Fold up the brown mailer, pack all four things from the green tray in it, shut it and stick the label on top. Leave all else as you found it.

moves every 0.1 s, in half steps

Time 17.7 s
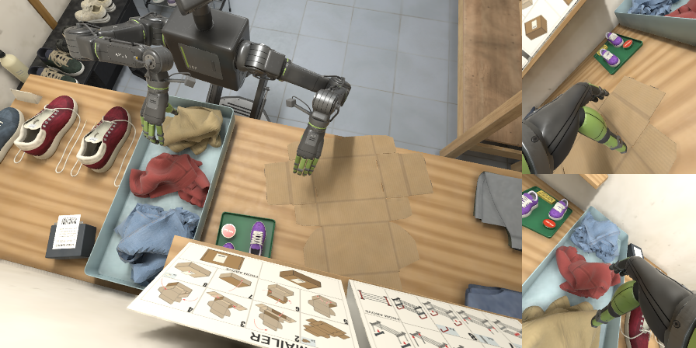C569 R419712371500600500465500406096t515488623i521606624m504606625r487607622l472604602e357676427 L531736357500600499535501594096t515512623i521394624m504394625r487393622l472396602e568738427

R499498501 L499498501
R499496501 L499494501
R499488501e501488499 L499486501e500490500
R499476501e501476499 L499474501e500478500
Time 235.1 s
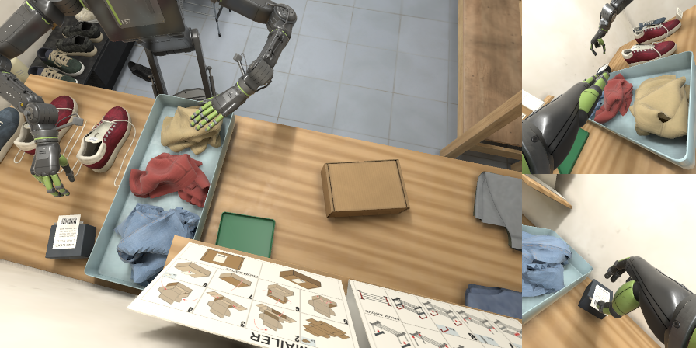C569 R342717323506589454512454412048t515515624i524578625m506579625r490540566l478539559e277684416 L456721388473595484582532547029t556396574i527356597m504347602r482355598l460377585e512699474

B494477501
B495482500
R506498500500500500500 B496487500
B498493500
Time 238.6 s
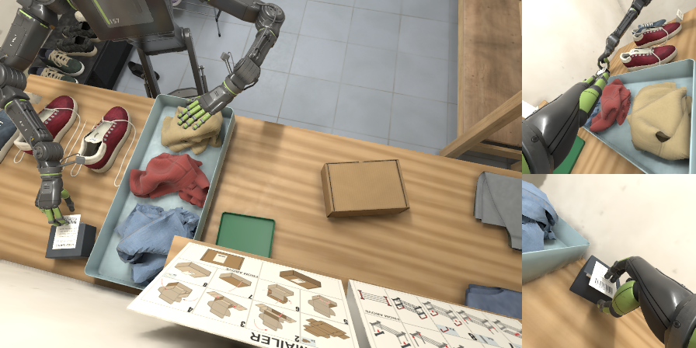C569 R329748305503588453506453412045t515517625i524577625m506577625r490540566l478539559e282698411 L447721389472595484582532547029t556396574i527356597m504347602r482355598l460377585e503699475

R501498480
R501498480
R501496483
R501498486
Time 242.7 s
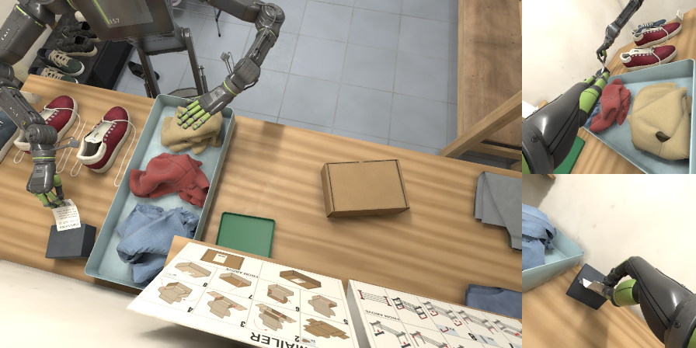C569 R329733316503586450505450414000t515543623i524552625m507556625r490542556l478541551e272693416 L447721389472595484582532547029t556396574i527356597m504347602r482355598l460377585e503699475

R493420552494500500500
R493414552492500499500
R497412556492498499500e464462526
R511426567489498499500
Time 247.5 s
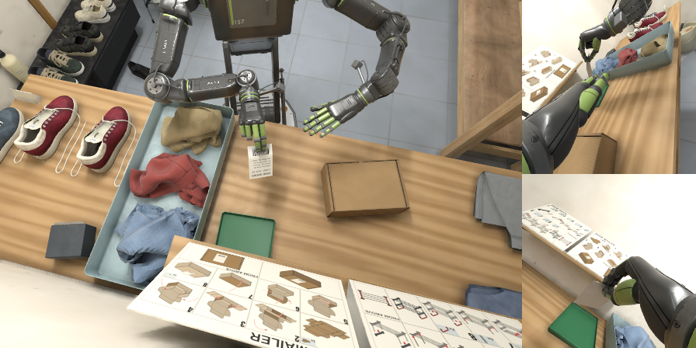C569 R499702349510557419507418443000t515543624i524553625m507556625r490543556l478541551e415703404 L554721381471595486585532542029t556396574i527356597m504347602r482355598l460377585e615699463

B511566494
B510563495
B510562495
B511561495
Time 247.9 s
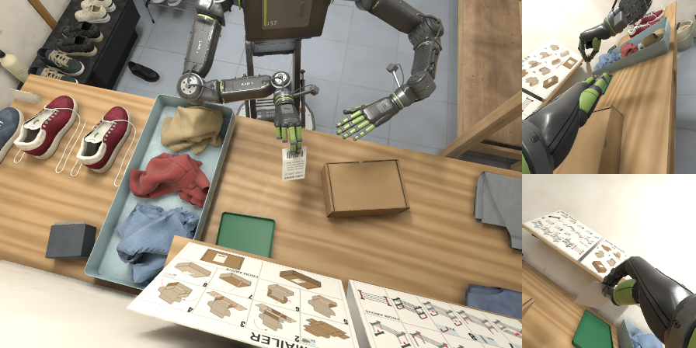C569 R525702347508557418505418443000t515543624i524553625m507556625r490543556l478541551e442703403 L580721378471595486586532540029t556396574i527356597m504347602r482355598l460377585e643699460

B510559495
B510558495
B509554495
B509551495
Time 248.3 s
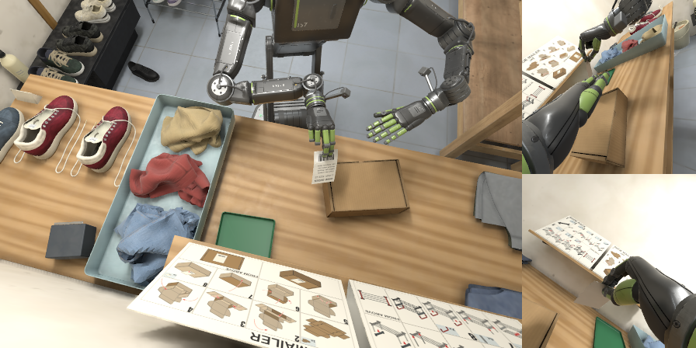C569 R546702345507557418505418443000t515543624i524553625m507556625r490543556l478541551e466703402 L601722375471595487586532539029t556396574i527356597m504347602r482355598l460377585e668699455

B508549495
B507545496
B507542497
B506538497
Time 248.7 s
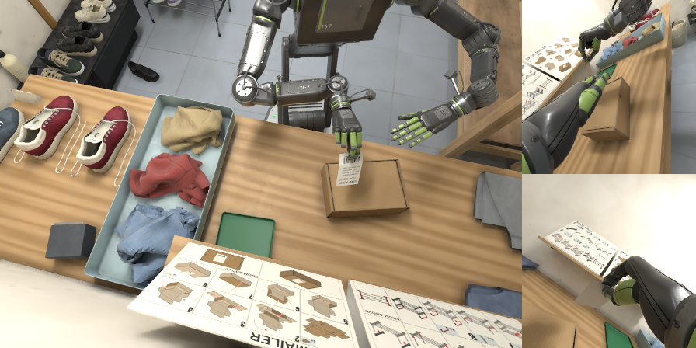C569 R565702343506557418504418443000t515543624i524553625m507556625r490543556l478541551e485703401 L621721373471595487587532538029t556396574i527356597m504347602r482355598l460377585e688699452

B506535497
B505531497
B504526498
B504522498
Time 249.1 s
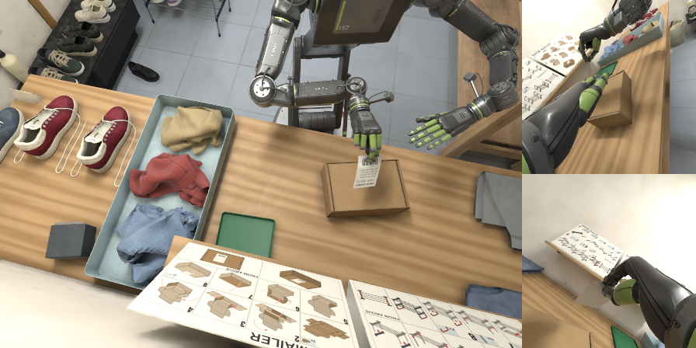C569 R578703341505557418504418443000t515543624i524553625m507556625r490543556l478541551e498703401 L635722370470595487587532537029t556396574i527356597m504347602r482355598l460377585e701699449

B503518498
B502513499
B501509499
hold
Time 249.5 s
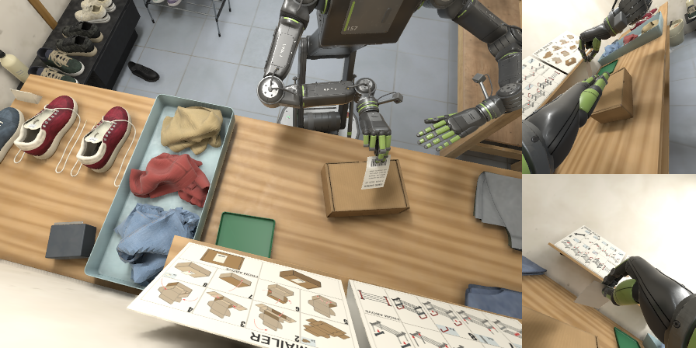C569 R585702341505557418503418443000t515543624i524553625m507556625r490543556l478541551e504703400 L642721369470595487587532537029t556396574i527356597m504347602r482355598l460377585e708699448

hold
hold
hold
hold
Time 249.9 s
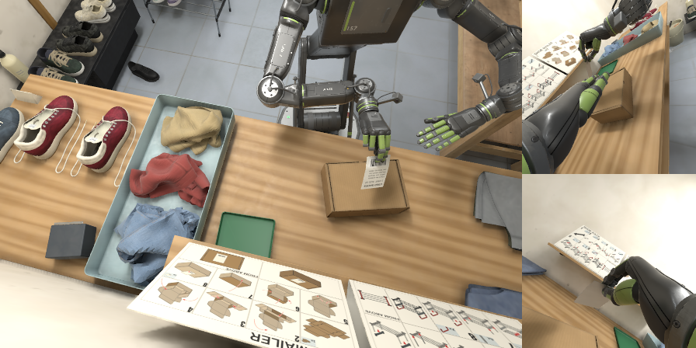C569 R585702341505557418503418443000t515543624i524553625m507556625r490543556l478541551e504703400 L641721369471595487587532537029t556396574i527356597m504347602r482355598l460377585e708699448

hold
hold
hold
hold
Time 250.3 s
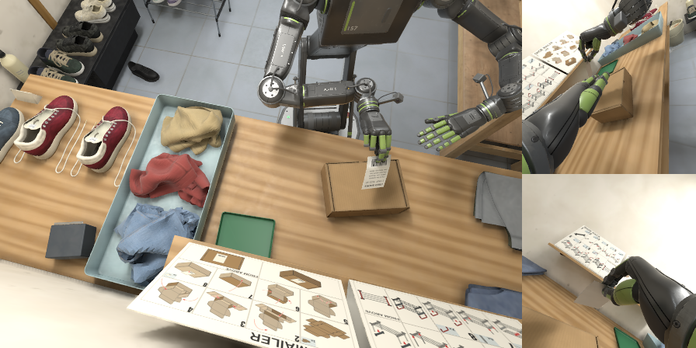C569 R585702341505557418503418443000t515543624i524553625m507556625r490543556l478541551e505703400 L642721369470595487587532537029t556396574i527356597m504347602r482355598l460377585e708699448

R496520496 L487510477500504500500
R495542488 L476524449500508500500
R494560484 L465536427500512500500
R492564485e498520513 L458540420500514500500
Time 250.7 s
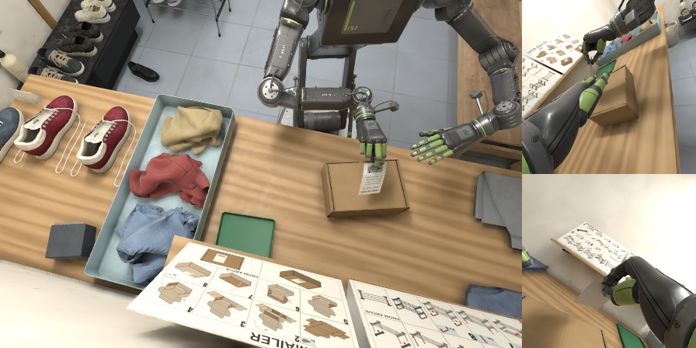C569 R585713338505557418503418443000t515543624i524553625m507556625r490543556l478541551e504706402 L636728357469595490589532531029t556396574i527356597m504347602r482355598l460377585e700704437

R494564490e499520511 L454542421500512500500
R495560494e501522513 L451542426499510499500
R497548503e502520511 L455538441499508499500
R498534507e502514509 L462530454497506500500
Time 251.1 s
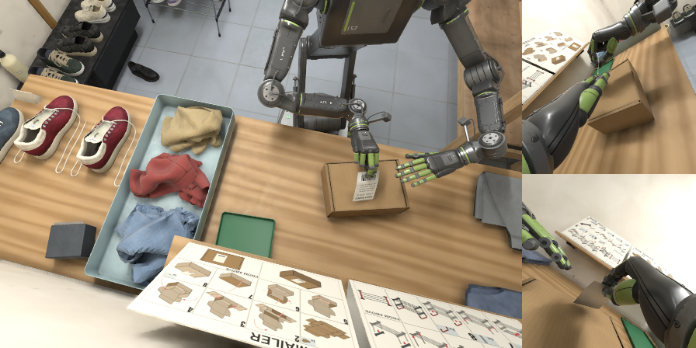C569 R584725337505557418503418443000t515543624i524553625m507556625r490543556l478541551e504711405 L627737342469595493592532524029t556396574i527356597m504347602r482355598l460377585e685708421

R499530508e504514507 L466530461497504500500
R498528510e501514507 L465530467
R498524513e501512507 L462526475500500500500
R498520513 L459524480
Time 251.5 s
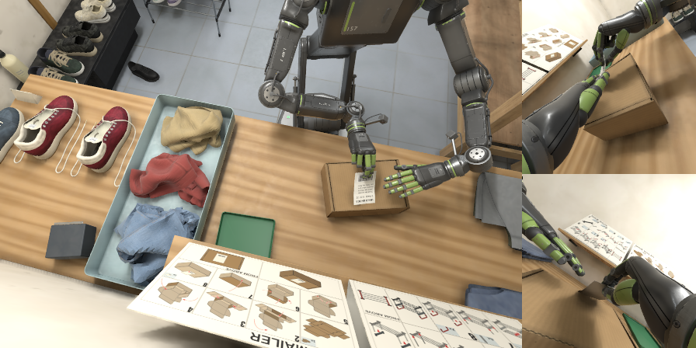C569 R584731339505557418503418443000t515543624i524553625m507556625r490543556l478541551e504714407 L619744335468595493592532522029t556396574i527356597m504347602r482355598l460377585e675708414

R499516511503500500500 L456520486
R499516511t503508497 L454518490
R498514513503500500500 L452518494
R496518511506500500500 L454518496
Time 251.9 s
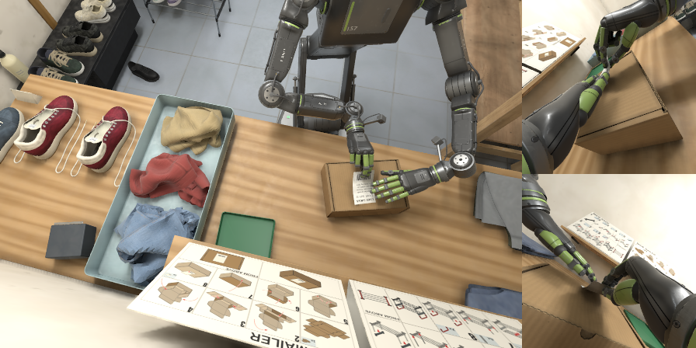C569 R584735341505559420504419441000t516543624i524553625m507556625r490543556l478541551e505716408 L609748332468595493592532523029t556396574i527356597m504347602r482355598l460377585e667709410

R498522510508500501500 L455524497
R499522508511500501500 L462526499
R501514507 L479528500
L493528501
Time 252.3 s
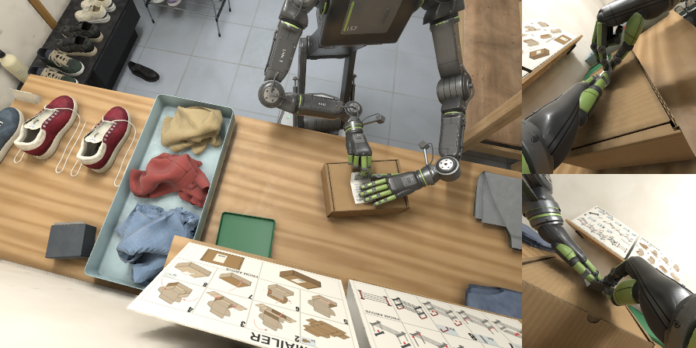C569 R583739342505564423504423436000t516543624i524553625m507556625r490543556l478541551e504717409 L602755332469595493592532523029t556396574i527356597m504347602r482355598l460377585e661711409

R500498503 L500528503
L500528503i500499499
L501530504
L500532506m499501502r500502502
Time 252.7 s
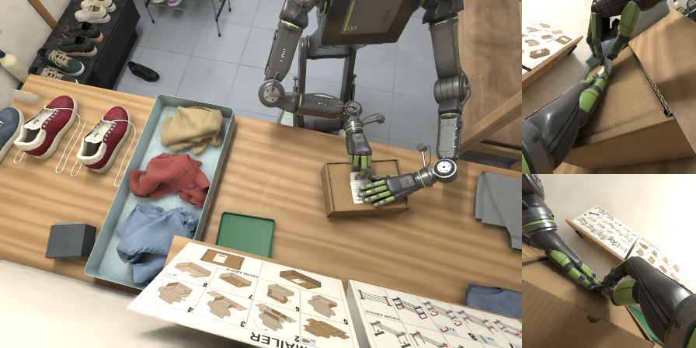C569 R583739343505564423504423436000t516543624i524553626m507555625r490543556l478541551e504717409 L602758331465593491591536522032t555395573i527353592m505344598r483352594l460376585e659712409

L500528506m499502503l500502502
Li500503504m499503504r499504504
Lt501502502i501504505m499505506r499504505l500502502
L500522506504500489500t501502503i501505505m499505507l500501501
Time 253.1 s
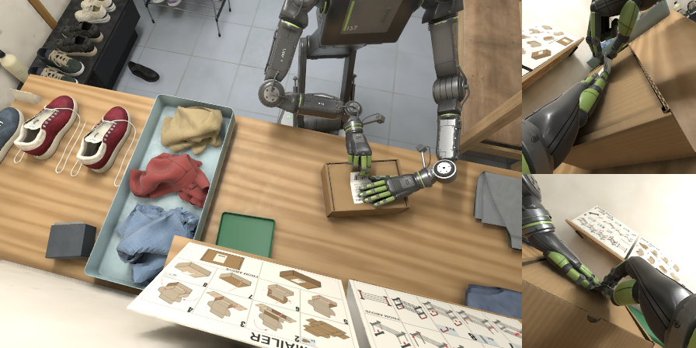C569 R583739343505564423504423436000t516543624i524553626m507555625r490543556l478541551e504717409 L602758331464593491590537522032t555395573i527352592m505343598r482352593l460376584e658713409

Rt501506497i499495498m499499499 Li501505506m499506507l500501500
Rt501502500i500498500m500499500 Lt501502504i501506507m499507508r499505506l500501501
R500496503t500499500i500501500m500501500 Li500508509m499507508r499506507l500502501
R498494504t500497500i500504500m501503500 Lt502503504i501507507r499507508
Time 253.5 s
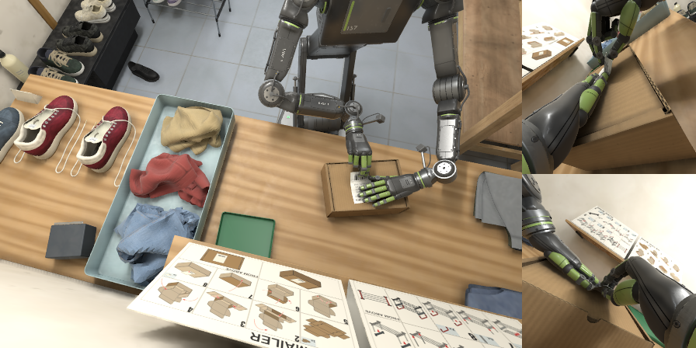C569 R583739343505564423504423436000t516541624i524554626m506556625r490543556l478541551e504717409 L602758331463593491590538522031t555395574i527354593m505344599r482353595l460377585e658713409

R500494506t500495500i501508501m500506500 Li501507507m499508508l500502502
R498494513497500500500t500481500i500514500m500516500r500498504l500499502 Lt502503503m498507508r499507508l500500501
R497494521t500473499i499516499m500518500l501498505e496498501 Lt502503503i500507507m498508508l500499499
R498494531497500500500t500472498i499514499r500498507l500499504e494500502 Li500507508m498508508r499507508l500500501
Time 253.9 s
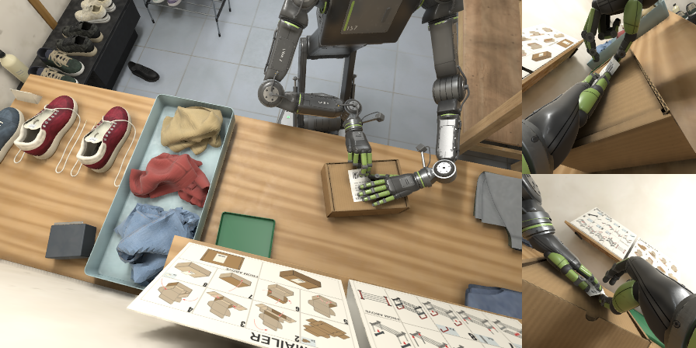C569 R583738345505563422504422438035t515521624i524569625m507573625r490541559l478540554e504717409 L601758331463592490590538520033t559398575i528355594m505345600r484354596l460377585e658713409

R499494544497500500500t500478497i499510499e494506508 Lt499501502i499508508m498508509l500500501
R496496546497500500500t500497500i500505500r500500504l500500502e492512512 Lt500500501i499508509m498508509r498507508l500500501
R498498549t500504501r500500502e492512512 Lt498498499r498507507l500499499
R494494553497500500500t500506501r500500502e491512514 Lt497498498i499508509m498509510r497507507l500499498
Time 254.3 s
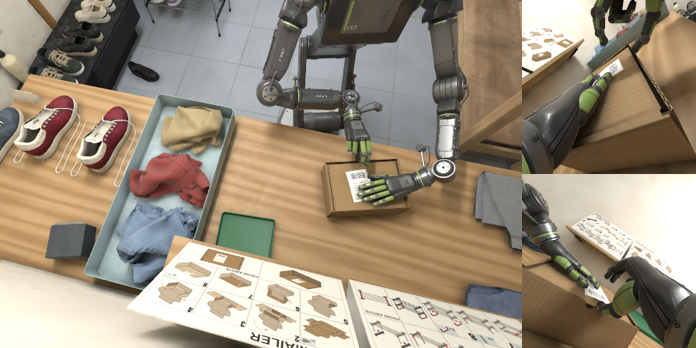C569 R583737356505561421504421439047t515515624i524577625m507576625r490541564l478540557e503719411 L601758331463592490590538520033t558398576i528356595m504345600r483354596l460376585e658713409

R483482553t500503501r500500502l500500502e482506513 Lt497498498i498508509m498510510
R462458539494500500500e463488509 Lm498510511r497508508
R445434522493500501500e444470507 Li498508509m499510511r498509509l500500499
R443428508493500501500l501500501e446464505 Lt499499499i499509510m499510511
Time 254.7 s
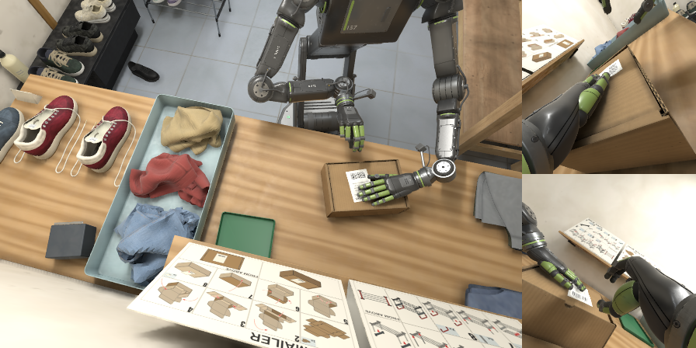C569 R574726363505557418504418443044t515517624i524577625m507576625r490541566l478540559e495716414 L601758332463592489590538520031t556397575i527356596m504346601r482355597l460378587e658713409

R453440501494500500500e454468506 L505522503i499508509m499510510r498508508
R475466498 L507508507m499509509
R493488498l500499501 L506490510l500498497
L506476513t499498498m500509509r499507507e528488502
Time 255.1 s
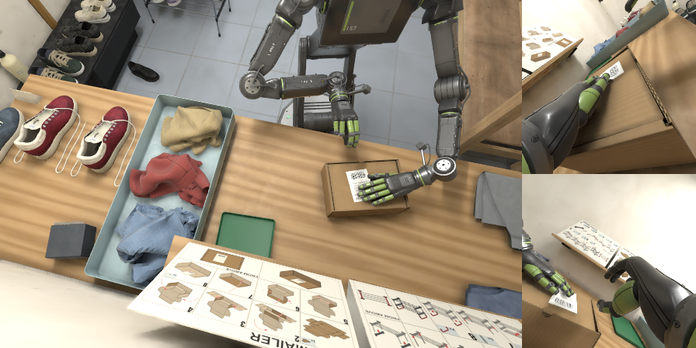C569 R569720362506556417504417444044t515517624i524577625m507576625r490541566l479539560e488712414 L601756332466594491591535521028t555397576i526360600m503349605r481359601l461379588e660713410

L506466519i500506506m501507507
L504466531t500498497i500505505r499502502l499498497
L499474538t501499498i501498498m501497497r501496496
L498484525i501495495m501493493r501493493
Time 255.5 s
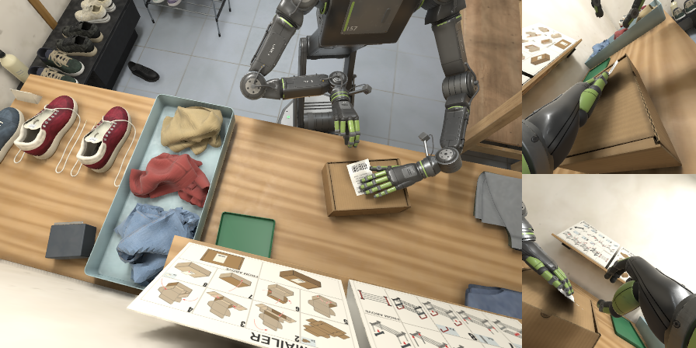C569 R570720363506556417504417444044t515517624i524577625m507576625r490541566l478539560e489712414 L602750338468595492592533522022t555395573i526363604m504353609r481360602l460379588e667713413

Lt501500499i501494494m501493492
L499498501i500495494m500495495r501497497
Lt501501501i500497496r501499499
Lt500500501
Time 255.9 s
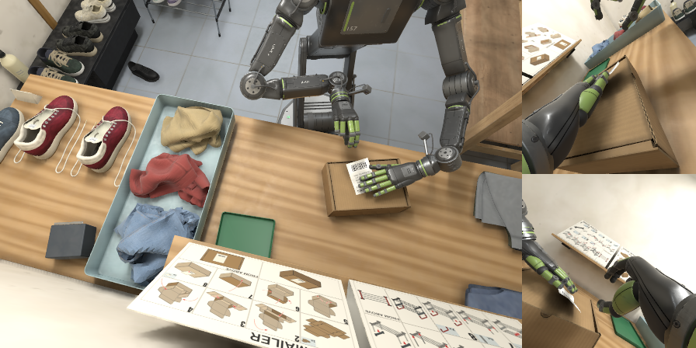C569 R570720362506556417504417444044t515517624i524577625m507576625r490541566l478539560e489712414 L602750339469595492592532522029t556395573i527357598m504346602r482356598l460379588e668713414

hold
Lt499500501
hold
Lt498500501
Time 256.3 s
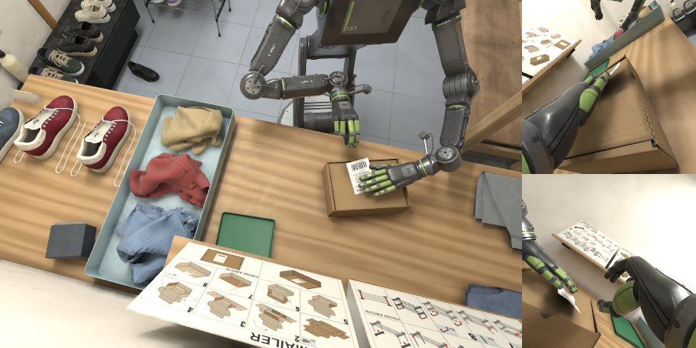C569 R570720362506556417504417444044t515517624i524577625m507576625r490541566l478539560e489712414 L602750339469595492592532522029t556396574i527357597m504346602r483356598l460379588e668713414

Lt500500501
hold
Lt500500501
hold
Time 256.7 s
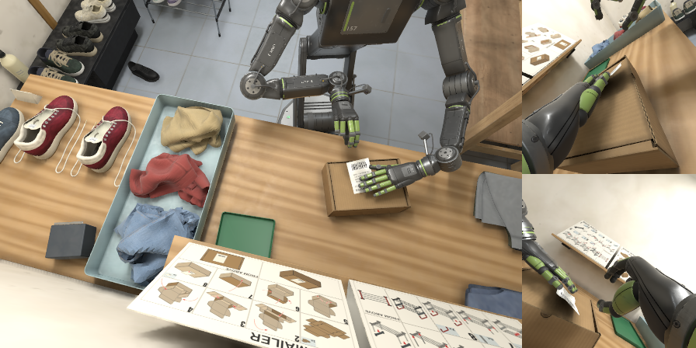C569 R570720362506556417504417444044t515517624i524577625m507576625r490541566l478539560e489712414 L602750339468595492592532522030t556396575i527357597m504346602r483356598l460379588e668713414

Lt499500500
hold
hold
Lt499500500
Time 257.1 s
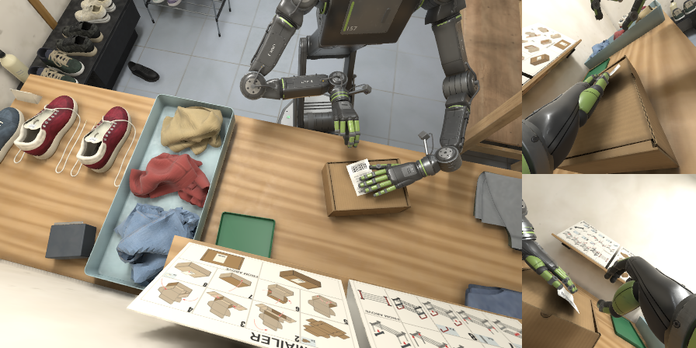C569 R570720362506556417504417444044t515517624i524577625m507576625r490541566l478539560e489712414 L602750339468595492592532522030t555396575i527357597m504346602r483356598l460379588e668713414

hold
L502500517t499499500
L503504537
L504512550
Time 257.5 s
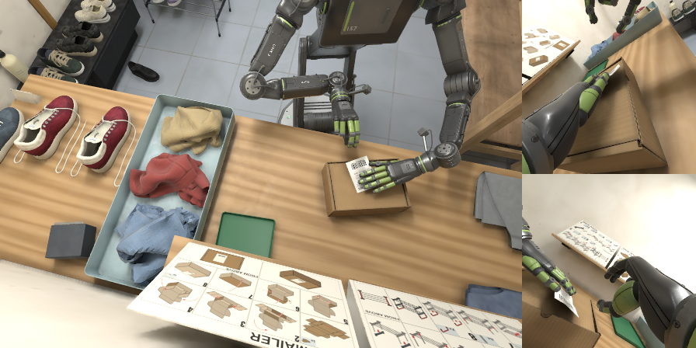C569 R570720362506556417504417444044t515517624i524577625m507576625r490541566l478539560e489712414 L602751343469595492592532522029t555396575i527357597m504346602r483356598l460379588e671715416

L504522553t501500499
L502528538
L502532520
L500532506
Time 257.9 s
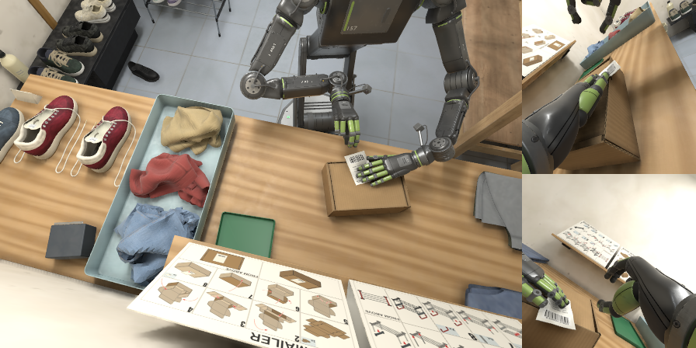C569 R570720363506556417504417444044t515517624i524577625m507576625r490541566l478539560e489712414 L603756350468595492592533522030t555396574i527357596m504346601r483355598l460379587e675719423

R499498501 L500528503m500499498
L500524506l500499498
L500520506503500495500t500501501i500501502m500502502l500499498
Lm500504504r500503504
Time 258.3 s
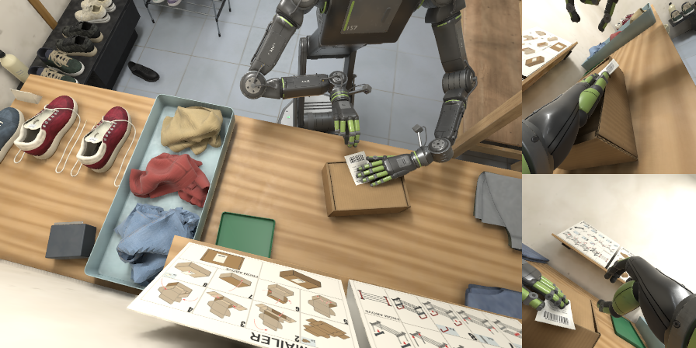C569 R570720363506556417504417444044t515517624i524577625m507576625r490541566l478539560e489712414 L603758350465593491591536522032t556396573i527354593m504343598r482353594l460377586e674721424

Lt500501502i500503504l500499498
L500504503t502501502r500504505
L500486503i501504504m500506507l500499498
L501464504t500501501i501504505m501506508
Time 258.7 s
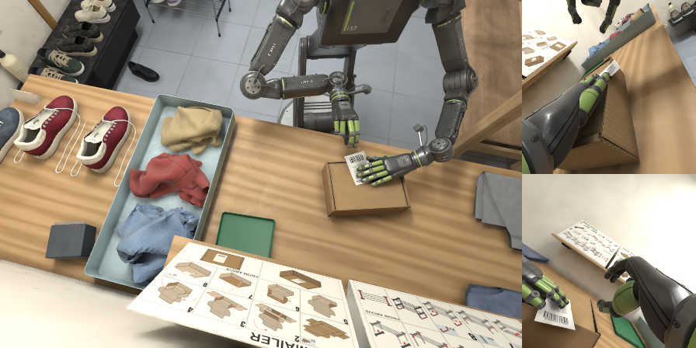C569 R570720362505556417504417444044t515517624i524577625m507576625r490541566l478539560e489712414 L603756350467594492591534522030t555396575i527357597m504347602r483355598l460378587e674720423

L505442503t501500500i500504504m501504505r499503504l500498497
L524428506t501500499i500500501m500499500r499500500e530466492
L548426509i500499498m500497497r500499499
L567438510i500498498r500498497l499498497
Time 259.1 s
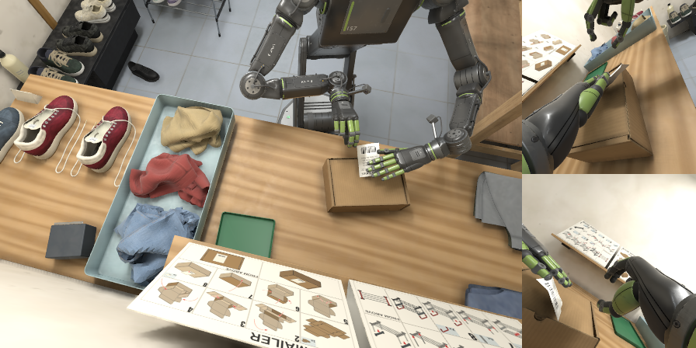C569 R570720363506556417504417444044t515517624i524577625m507576625r490541566l478539560e489712414 L610742351469595492592532522029t556396575i527357598m505347603r482357601l461378587e681714423

L576450510i500498497r500497496
L582458511i500498497
L586462509
L587466511
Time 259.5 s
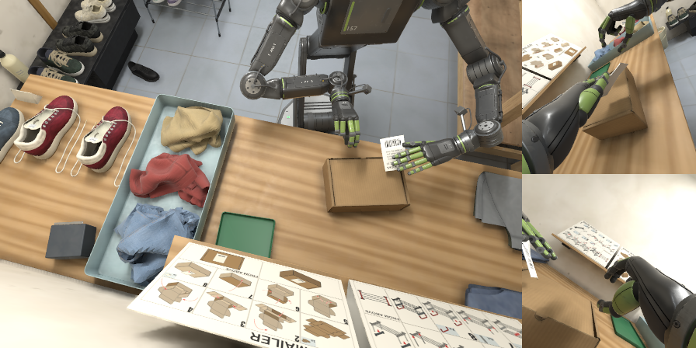C569 R570720362506556417504417444044t515517624i524577625m507576625r490541566l478539560e489712414 L626735353469595492592532522029t556396575i527358600m505347602r482357600l460378587e690709427

L586470512t499499499
L580476512
L569480511
L544488507
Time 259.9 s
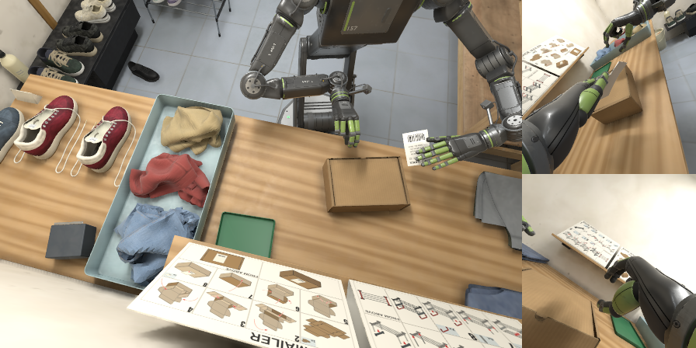C569 R570720363505556417504417444044t515517624i524577625m507576625r490541566l478539560e489712414 L645729355469595492592532522028t555396574i527359600m505347602r482357600l460378587e696705432

L515494502e507490502
L499496501500500500500
Lt500500501
L497498503
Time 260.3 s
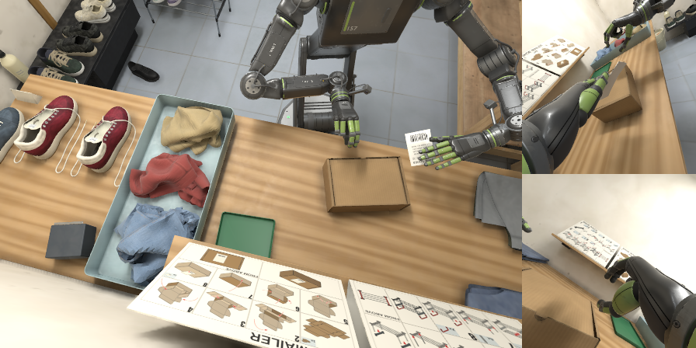C569 R570720362505556417504417444044t515517624i524577625m507576625r490541566l478539560e489712414 L646729355469595492592532522028t555396574i527359600m505347602r482357600l460378587e697704432

Lt501501501
Lt502501500
Lt501501500
hold
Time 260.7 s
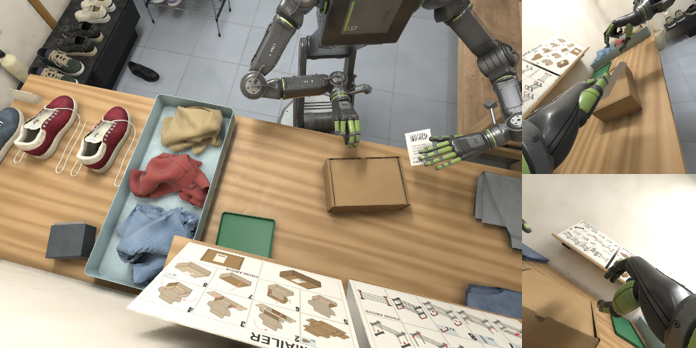C569 R570720362505556417504417444044t515517624i524577625m507576625r490541566l478539560e489712414 L646729355469595492592532522029t556397575i527359600m505347602r482357600l460378587e697704432

hold
Lt501500500
Lt502500500
hold
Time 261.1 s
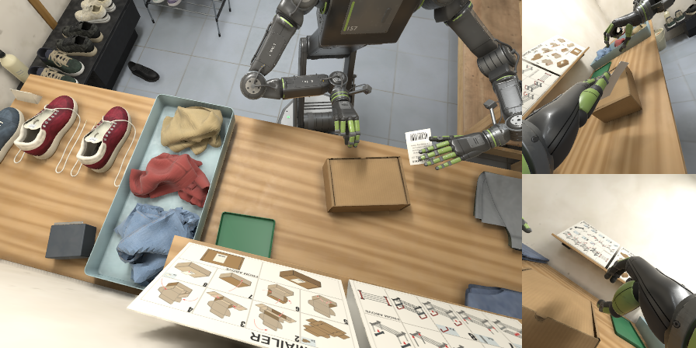C569 R570720362505556417504417444044t515517624i524577625m507576625r490541566l478539560e489712414 L646729355469595492592532522029t558397575i527359600m505347602r482357600l460378587e697704432

Lt498499500
hold
Lt499500499
Lt498499500
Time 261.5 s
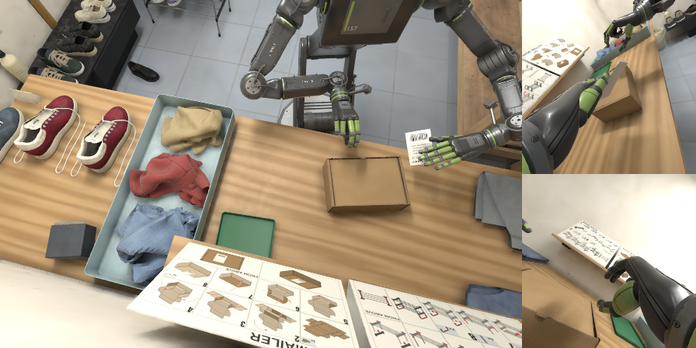C569 R570720362505556417504417444044t515517624i524577625m507576625r490541566l478539560e489712414 L646729355469595492592532522028t556396574i527359600m505347602r482357600l460378587e697704432

hold
hold
hold
Lt501500500
